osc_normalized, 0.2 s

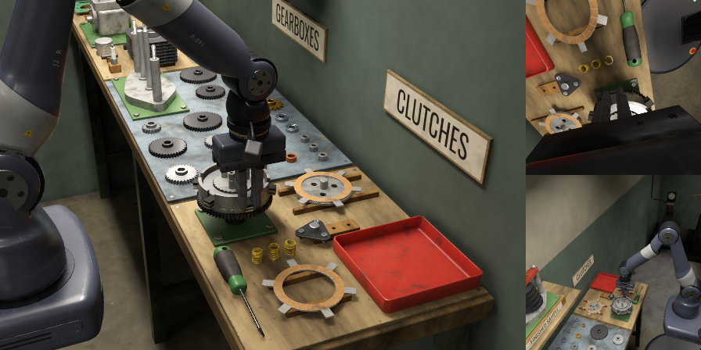R 440 25 95, -1 -1 -100, -100 1 1, 13. Base. Camera 83 -880 715, 33 79 -51, 92 -39 0

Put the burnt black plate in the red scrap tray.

[0.000, -0.002, 0.031, 0.000, 0.000, 0.000, 1.00, 0.000, 0.000, 0.000]
